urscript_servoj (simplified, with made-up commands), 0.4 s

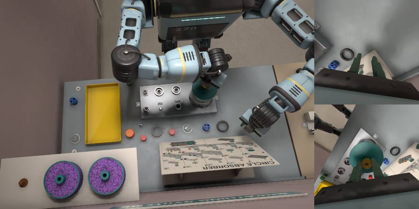R joints 127 13 -97 111 104 -81 -45, 360 12 190, 0 0 -100, 63 78 1, 28. L joints 116 33 -106 88 -85 77 4, 541 184 91, 0 0 -100, 77 64 0, 31. Torso joints 458. Base. Camera 736 -205 1133, -31 0 -95, 7 100 -2
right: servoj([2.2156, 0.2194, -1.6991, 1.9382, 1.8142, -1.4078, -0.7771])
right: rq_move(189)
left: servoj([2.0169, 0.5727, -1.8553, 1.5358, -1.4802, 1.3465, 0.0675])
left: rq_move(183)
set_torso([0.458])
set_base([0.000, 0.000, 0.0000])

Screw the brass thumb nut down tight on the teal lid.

right: servoj([2.2738, 0.2110, -1.7610, 1.9413, 1.8530, -1.3458, 0.0577])
right: rq_move(207)
left: servoj([2.0132, 0.5705, -1.8569, 1.5339, -1.4810, 1.3445, 0.0677])
set_torso([0.459])
